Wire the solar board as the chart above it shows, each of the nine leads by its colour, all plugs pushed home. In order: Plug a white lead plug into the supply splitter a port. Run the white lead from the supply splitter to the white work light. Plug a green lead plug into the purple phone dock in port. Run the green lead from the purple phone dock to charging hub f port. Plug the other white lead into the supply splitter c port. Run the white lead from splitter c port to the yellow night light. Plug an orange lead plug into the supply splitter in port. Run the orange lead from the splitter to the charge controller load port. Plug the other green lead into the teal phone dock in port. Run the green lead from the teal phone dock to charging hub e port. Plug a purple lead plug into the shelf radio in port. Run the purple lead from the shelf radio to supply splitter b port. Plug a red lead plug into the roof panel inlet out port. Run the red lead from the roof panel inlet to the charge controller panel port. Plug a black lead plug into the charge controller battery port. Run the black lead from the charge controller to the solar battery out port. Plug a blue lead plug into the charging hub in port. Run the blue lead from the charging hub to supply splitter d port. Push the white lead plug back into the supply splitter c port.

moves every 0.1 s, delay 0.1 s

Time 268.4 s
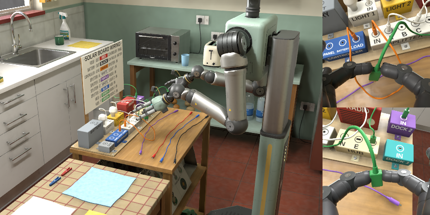C522 R507702802425562523515482597010t500485629i523578645m500513630r477589640e638683775 L479701725428562531553521582010t500515630i523422645m500488631r477423645e585683650

R507501498493509511500 L510502510514488503500
R507502498494508511500 L510502509514489503500
R506501498495507509500 L509501506511491503500
R504501498496505507500 L506501504508494502500
R502500499498503504500 L503500502504497501500
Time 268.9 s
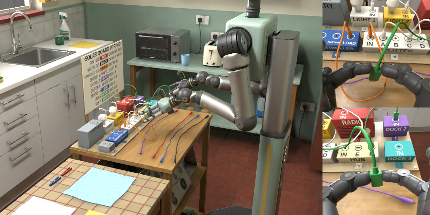C522 R510702801419551528532498595010t500485629i523578645m500513630r477589640e645682766 L483702729419551529535502594010t500515630i523422645m500488631r477423645e597681657

hold
R500499499500500500500
hold
hold
hold
hold
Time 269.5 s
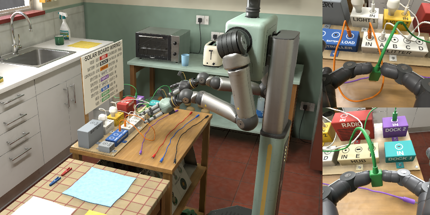C522 R510703801418550529533500594010t500485629i523578645m500513630r477589640e646682764 L484702730418550529533500594010t500515630i523422645m500488631r477423645e598681657

R500499499 L500500499
hold
L501499499
hold
L501499499
B500496500
B502485500
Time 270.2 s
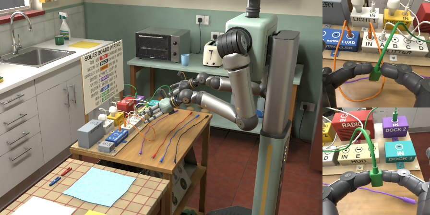C522 R510703801418550529533500594010t500485629i523578645m500513630r477589640e645682764 L484703730418550529533500594010t500515630i523422645m500488631r477423645e598681657

B504471500
B506457499
B507447499
B507445499
B507446499
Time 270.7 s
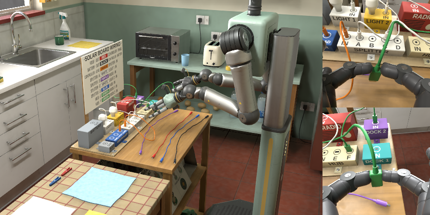C522 R517703822418550529533500594010t500485629i523578645m500513630r477589640e651682781 L490703750418550529534500594010t500515630i523422645m500488631r477423645e603681674

B506453499
B505464499
B503478499
L499500496501500500500
hold
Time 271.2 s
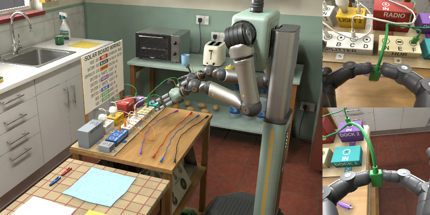C522 R523703842418550529534501594010t500485629i523578645m500513630r477589640e658682802 L497702770418550529534501594010t500515630i523422645m500488631r477423645e610681696

L500499496
L501499500
hold
hold
hold
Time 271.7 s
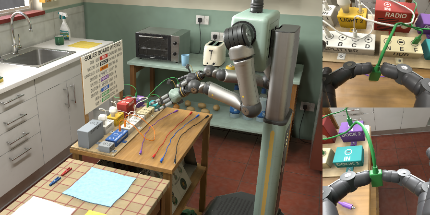C522 R523703840418550529534500594010t500485629i523578645m500513630r477589640e658682802 L496703769419550529534500594010t500515630i523422645m500488631r477423645e610681695

hold
hold
L497495501503503500500
L493491505505506500500
L488489508506507498500t500492495m500511493
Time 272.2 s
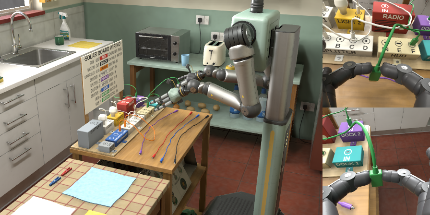C522 R523703840418550529534500594010t500485629i523578645m500513630r477589640e658682802 L495701770419549533537497593010t500515630i523422645m500488631r477423645e609681694

L483488513505508496500t500493496m500510494
L477488521503507494500t500492495m500511493
L473492528500505492500t500491494m500513491e460506524
L472497533497502493500t500492495m500511493e457504534
L472502535495499495500t500491495m500513492e458501537
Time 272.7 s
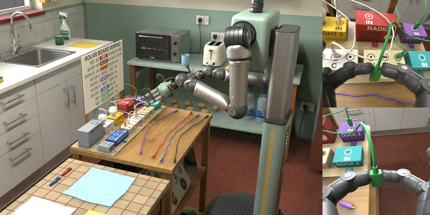C522 R523703840418550529534500594010t500485629i523578645m500513630r477589640e658682802 L483697781429555544546489588010t500515630i523422645m500488630r477423645e594684697

L477509532496497500500t500489493m500515490e466498531
L480515528497495505500t500488493m500517489e475496525
L485518521499494509500t500486491m500519487
L490517514500495511500t500485490m500521486
L494517510501495512500
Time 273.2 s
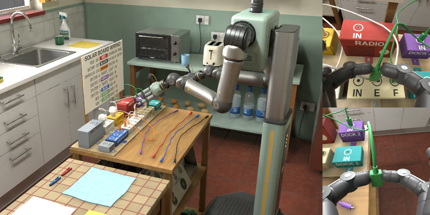C522 R523703840418550529534500594010t500485629i523578645m500513630r477589640e659682802 L471703795424554536540495591010t500515630i523422645m500488630r477423645e577683712

L496515508502495512500
L497512504502497509500
L499508503502498507500t500488492i500501501m500517490r500501501
L500504501t500491495i500502501m500512494r500502501
Lt500492495m500511494r500501501
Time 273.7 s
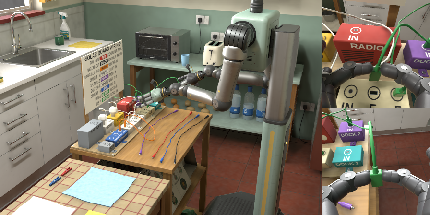C522 R523703840418550529534500594010t500485629i523578645m500513630r477589640e659682802 L468711800413538531534500594009t500515630i523422645m500488630r477423645e578682717

Li500501500
Li500499500m500511494r500499500
L501499499
hold
hold
L509504495504503500500
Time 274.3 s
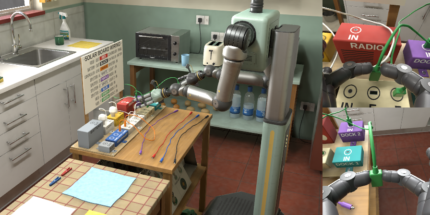C522 R523703840418550529534500594010t500485629i523578645m500513630r477589640e659682802 L468711800413537531534500594009t500515630i523422646m500488631r477423646e578682717

L515509493508507500500
L511510495t500491495i500499499m500512494
L503508499502502501500
L500506501t500492495m500511494
L499502500i500501500
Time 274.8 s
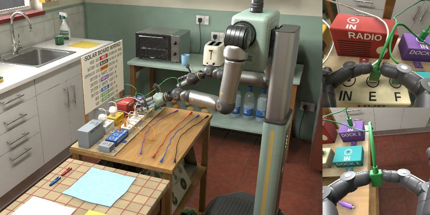C522 R523702840418549529534500594010t500485629i523578645m500513630r477589640e659682802 L472715798415534540540493592009t500514630i523422645m500487631r477423646e581683710

Li500501500
hold
hold
hold
L500501500501498499500e497499503
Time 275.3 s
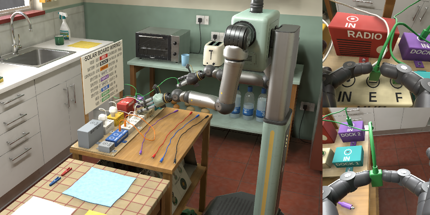C522 R523703840418550529534500594010t500485629i523578645m500513630r477589640e659682802 L472715798415534540540493591009t500514630i523423645m500487631r477423646e581683710

L500503501501496499500
L500503501
L500502501
L500502500
L500503499t500491494m500514492
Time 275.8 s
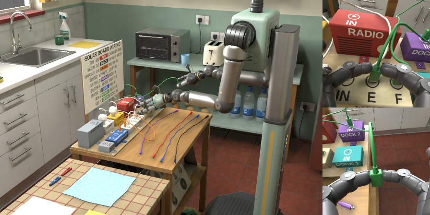C522 R523703840418550529534500594010t500485629i523578645m500513630r477589640e659682802 L471717799414535537537492593009t500514630i523423645m500487631r477423646e580683712

Lt500489493m500516490
Lt500488492m500518489
L501502499t500487491m500520487
Lt500485491m500521486
Lt500485490m500522485
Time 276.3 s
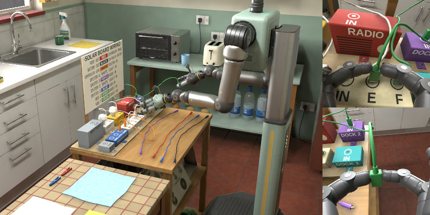C522 R523703840418550529534500594010t500485629i523578645m500513630r477589640e658682802 L471717799414534537537492593009t500514630i523423645m500487631r477423646e580683713

hold
hold
L501502499500500500500
L502502500501502502500
L503502500501504503500
L503502499
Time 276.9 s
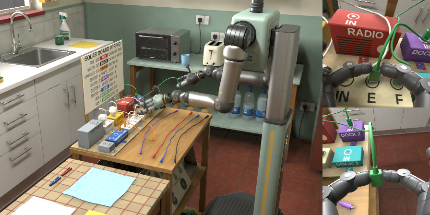C522 R523703840418550529534500594010t500485629i523578645m500513630r477589640e658682802 L471717799414533538538492592009t500514630i523423645m500487631r477423646e580683712

L502503497
L502506498
L502508499
hold
L502507499
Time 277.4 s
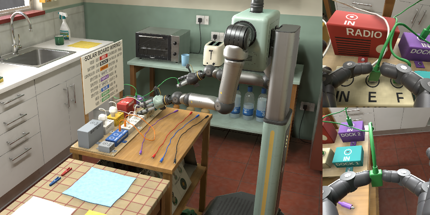C522 R523703840418549529534500594010t500485629i523578645m500513630r477589640e658682802 L472717799414531541540492591009t500514630i523423645m500487631r477423645e580683710

hold
hold
L502507497
L502507496
L503509496
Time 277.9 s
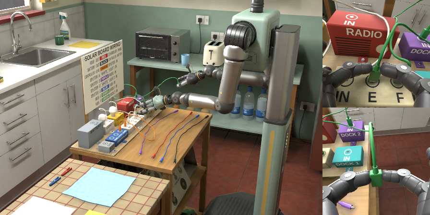C522 R523703840418549529534500594010t500485629i523578645m500513630r477589640e658682802 L472718799414531540540492591009t500514630i523423645m500487631r477423646e580683710

L503511496
L504513496
L504515496
L504517496500500498500
L504518495
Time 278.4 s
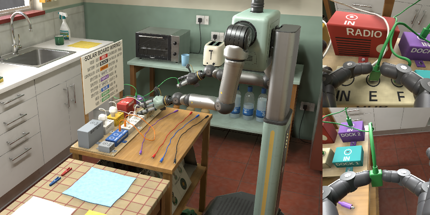C522 R523702840418549529534500594010t500485629i523578645m500513630r477589640e658682802 L472718799414530541541494591009t500514630i523423645m500487631r477423646e580683710

hold
hold
hold
hold
hold
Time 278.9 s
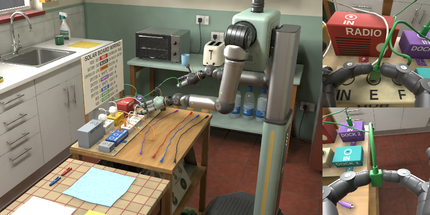C522 R523703840418549529534500594010t500485629i523578645m500513630r477589640e658682802 L472718799413529541542496591009t500514630i523423645m500488631r477424646e579683710

hold
hold
hold
L501517495
L500518494
L500518493
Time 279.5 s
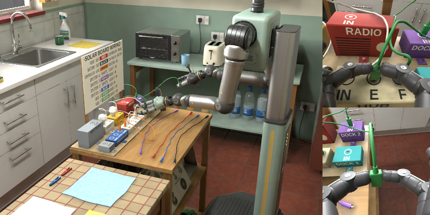C522 R524702840418549529534500594010t500485629i523578645m500513630r477589640e658682802 L472719799413529540542497591008t500514630i523423645m500488630r477424646e579683710

hold
hold
L501518493
L501518494
hold
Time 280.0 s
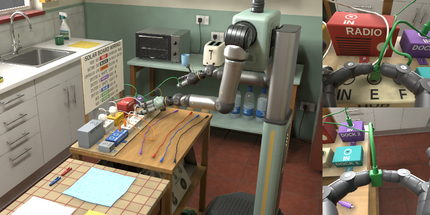C522 R524702840418549529534500594010t500485629i523578645m500513630r477589640e658682802 L472719798413529540541498591008t500514630i523423645m500489630r477424646e579683710

hold
hold
hold
hold
hold
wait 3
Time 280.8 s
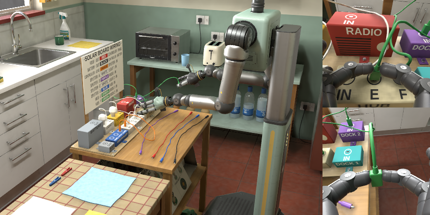C522 R524702840418549529534500594010t500485629i523578645m500513630r477589640e658682802 L472719798413529540541498591007t500514630i523423645m500489630r477424646e579683711

hold
L499518493
L497519492
hold
L498518493
L499510496
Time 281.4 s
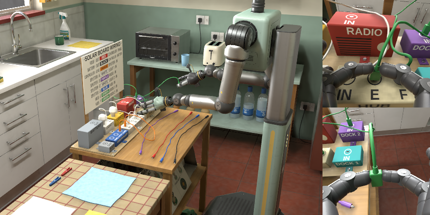C522 R524702840418549529534500594010t500485629i523578645m500513630r477589640e658682802 L472719798413529539541498591007t500513630i523423645m500489630r477425646e579683711

L500502499t500485490i500499500r500497499
L501500500t500492495i500493497m500512492r500495498
L501501499t500502499i500483491m500500498r500484491
Lt500509502i500478486m500491501r500475484
Lt500511502i500482487m500489501r500475484
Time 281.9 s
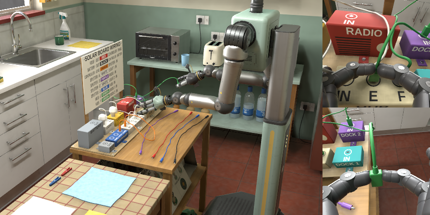C522 R523703840418550529534500594010t500485629i523578645m500513630r477589640e658682802 L472718799414531540540495591002t500511627i523412640m500491629r477420644e580683711

Lt500509501m500488502r500480485
Lm500491502r500489491
Lt500502500i500497498r500493494
L502499498m500500501r500492492
L511492494498500500500t500504501m500499500e504502491
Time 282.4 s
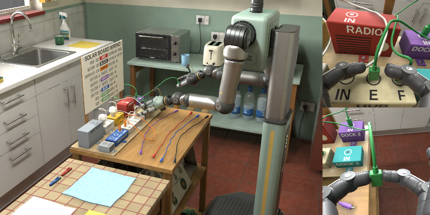C522 R523703840418550529534500594010t500485629i523578645m500513630r477589640e658682802 L472719798414531540540493591024t500520629i523398629m500479631r477397629e580683710

L520484490494501500500t500507501m500496500r500498498
L523477488491501498500t500510500m500492499r500504504
L523473489489500496500r500506506
L519471491489500495500t500505500m500496500
L515470493490501495500
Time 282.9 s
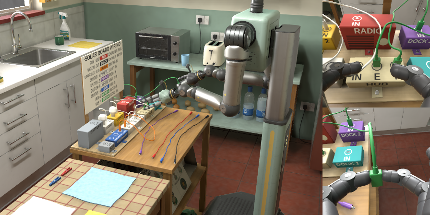C522 R523702840418549529534500594010t500485629i523578645m500513630r477589640e659682802 L483708793416541536541505591040t500529629i523397629m500472630r477395627e586684705

L512472489491503496500t500501500
L510477484491504496500
L504494475490507496500
L499508467489511495500e490499462
L497516463488511493500e490497458
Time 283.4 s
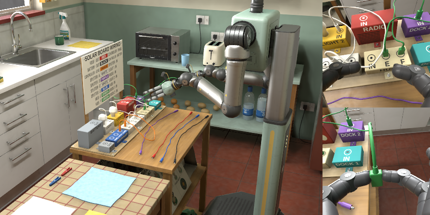C522 R523703840418549529534500594010t500485629i523578645m500513630r477589640e658682802 L488700784424554535551518584042t500531629i523397629m500471631r477397628e587684701

L497518461487510492500
L497517460486510493500
R500499501 L498515460486509493500
R495497501498499498500 L498513460486507493500
R488496501496497496500 L498512459485507493500
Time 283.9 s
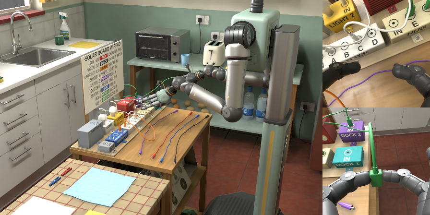C522 R522702840418550529533500594010t500485629i523578645m500513630r477589640e658682802 L486709762438572531568529567042t500531629i523397629m500471631r477397628e586682684

R478495500495497494500 L498509458485506492500
R471494498495497494500 L498507458484505492500
R467495494498499495500t500507496m500489495 L498505459484505493500
R466498492501500497500m500490495e463501510 L498502458484504494500
R468500490503501499500 L499499458484504494500
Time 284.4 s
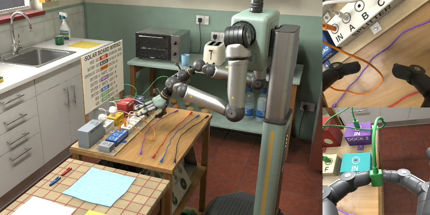C522 R508700839423559522530503595010t500485629i523578645m500513630r477589640e642684806 L485714739451586513579537549042t500531629i523397629m500471631r477397629e589683685

R470503490505502501500t500506497 L499497458483503494500t500497500m500502500
R470505489506502504500 L499495460482502494500t500494500m500505500
R470508489506502505500t500507496m500489494 L499494461482502495500m500509500
R473510490505502507500t500508496m500487493 L499493463482502496500m500505500e480493480
R478511491505501508500t500510495m500485492 L499491464482501496500t500497500m500505500e480491480
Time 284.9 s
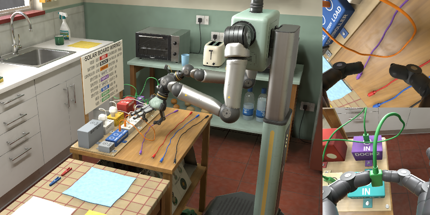C522 R490703833421553530533496594010t500485628i523578645m500513630r477589640e626683809 L484712716460591486585542532032t500526629i523397629m500477631r477397628e581680677

R484512493504501508500t500511494m500483490 L500490467482501496500m500504500e478489478
R487512495502501509500t500510495i500499500m500484491 L501489470482501497500t500497500
R492513497501500510500t500508495m500486492 L501490474482501498500t500497500
R495513498500499510500t500505497i500499500m500490495r500499500 L501491477483500498500t500496500
R497511499500499508500 L502492483486500499500t500499499m500503499r500501501
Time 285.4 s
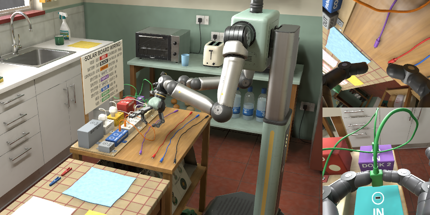C522 R482709830414539534535496594010t500486628i523577645m500514630r477589640e621682806 L484707700464584459587545517024t500523629i523397629m500481631r477397629e570674664

R499507500500500506500 L502494489490501500500t500496498i500503502m500509496r500505504
R500503500i500501500r500497502 L501497494495500500500t500498500i500501500m500499500r500501500
Rr500495503 L501498498i500499499m500498501
L502499501500500500500r500497498
Rr500498501 Lm500498501r500499500
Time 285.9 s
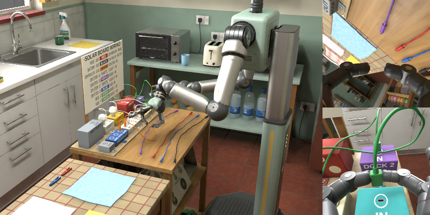C522 R480713830411531533535499594010t500485628i523578645m500513631r477584643e621682806 L484705694465577447588547510019t500520629i523398629m500483630r477399630e565670659

L501499501r500499500
Rr500499500
R501500501
R501500502 L501498502
Rr500497501
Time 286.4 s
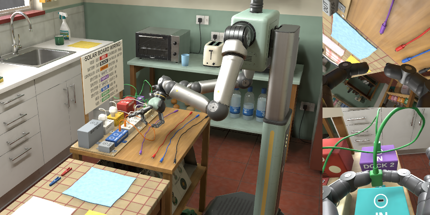C522 R480713830411531533535499594010t500485628i523578645m500513631r477582644e621682806 L484705694465577447588547510020t500520629i523397629m500482631r477397629e565670659

L501499501
Rr500497501
hold
R504501500500501501500t500507496m500488493
R507506499500502501500
R510509498500503502500
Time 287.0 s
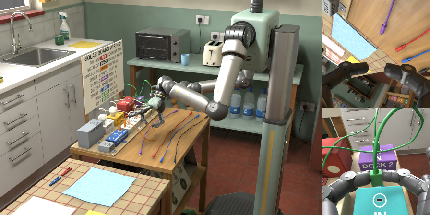C522 R481714830411531534536500593010t500485628i523578645m500513630r477578645e622682806 L484705694465577447588547510020t500520629i523397629m500482631r477397629e564670660

R510510498500504502500
R507509499
R503510501
R500508502
hold
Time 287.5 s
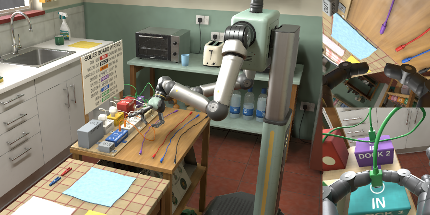C522 R484720830412529538539500592010t500485628i523578645m500513630r477578645e623683803 L484705694465577447588547510020t500520629i523397629m500482631r477397629e564670659

hold
hold
hold
R500501500501501500500
R499503500502502499500
R499503500
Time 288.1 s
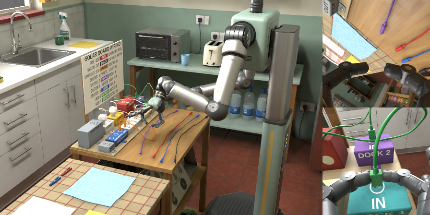C522 R484721830412529538540500592010t500485628i523578645m500513630r477578645e622682803 L484705694465577447588547510020t500520629i523397629m500482631r477397629e564670660

R499502501
R501502502
R501502501
hold
hold
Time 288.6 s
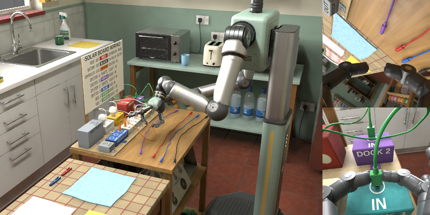C522 R483722830413529540541498591010t500485628i523578645m500513630r477578645e620682802 L484705694465577447588547510020t500520629i523397629m500482631r477397629e564670660

hold
R501500501500500499500t500509496m500485492
Rt500510494m500483490
R501501500499500499500t500512493m500481488
Rt500513492m500479486
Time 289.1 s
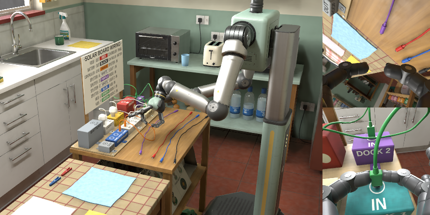C522 R483722830413530540541498591010t500485628i523578645m500513630r477578645e620682802 L484705694465577447588547510020t500520629i523397629m500482631r477397629e564670660

R502503500t500515491m500477484
R502505500m500476483
R503508500e498500504
R503511500
R504513500
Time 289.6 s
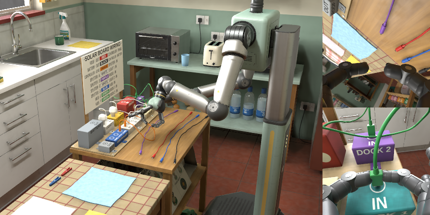C522 R483723830413530539541498591009t500486628i523578645m500513630r477578645e619682803 L484705694465577447588547510020t500520629i523397629m500482631r477397629e564670660

R504515500
hold
hold
hold
hold
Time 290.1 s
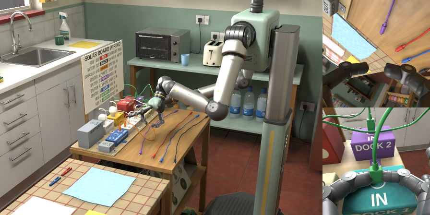C522 R483726830413530539541498591009t500486628i523578645m500513630r477578645e619682803 L484705694465577447588547510020t500520629i523397629m500482631r477397629e564670660

R503503501
R502500501t500511494m500481489
R501499501t500504498m500493497
Rt500499500m500499500
Rm500499500
Rt500499500m500500499
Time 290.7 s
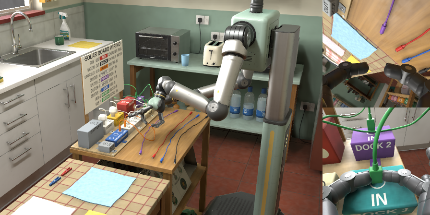C522 R483726830413531539541498591012t500485628i523578645m500515630r477578645e619682803 L484705694465577447588547510020t500520629i523397629m500482631r477397629e564670660

hold
Rt500497500m500502500
Rt500495500i500508496m500505500r500508496
Rt500494501i500514492r500516491
Rt500496501i500516491r500517490
Ri500515490r500516490
Ri500512491r500510493
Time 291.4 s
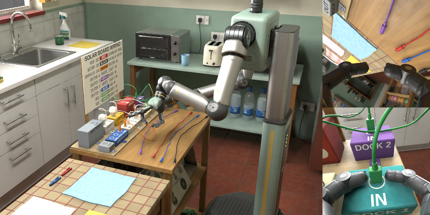C522 R483726830413531539541498591023t500479629i523592638m500520630r477593637e619682803 L484705694465577447588547510020t500520629i523397629m500482631r477397629e564670660

R503498500t500499500i500508493r500507494
R511492496500500499500t500496500m500504500
R519485492499500498500t500492501i500503498m500508501
R524479490498500495500t500491501m500509501r500504496
R525474490496500492500r500504496
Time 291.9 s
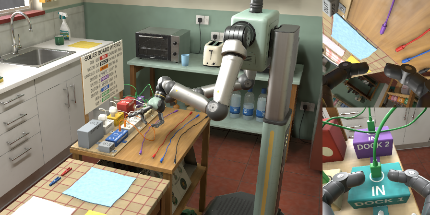C522 R488722828414534539541498591032t500474629i523602629m500524630r477598633e624683802 L484705694465577447588546510020t500520629i523397629m500482631r477397629e564670660

R522468491496500491500m500503500r500504496
R520464492496500491500t500499500e510500495
R516468496498497491500
R514475500501493491500
R513483504504489491500
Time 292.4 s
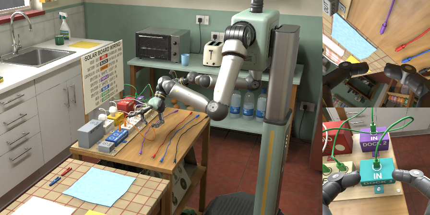C522 R499705823420550534537496593041t500470629i523602629m500529631r477598633e633683799 L484705694465577447588546510020t500520629i523397629m500482631r477397629e564670660

R511488506506486490500r500504496
R511491507506486490500
R512493508506486490500r500506494
R513496507506485490500
R513498506506486490500
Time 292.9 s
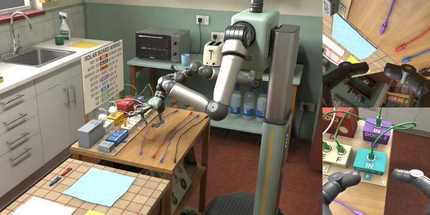C522 R505700826424562520510481598041t500470629i523602629m500529631r477598633e637684809 L484705694465577447588547510020t500520629i523397629m500482631r477397629e564670660

R513499505507487489500r500504496
R513501504508488489500
R513502504508489488500
R512503503509491487500
R511503501510492487500
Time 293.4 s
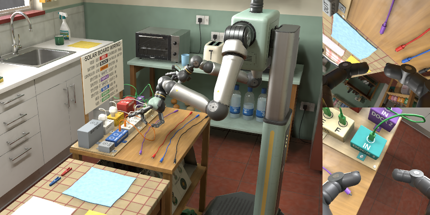C522 R512701829435575514483467593041t500470629i523602629m500529631r477598633e637684815 L484705694465577447588547510020t500520629i523397629m500482631r477397629e564670659

R510503502510492487500r500504496
R509503501510493487500
R509503500511494487500
R509502501512495487500
R508502501512496487500t500502500m500498500
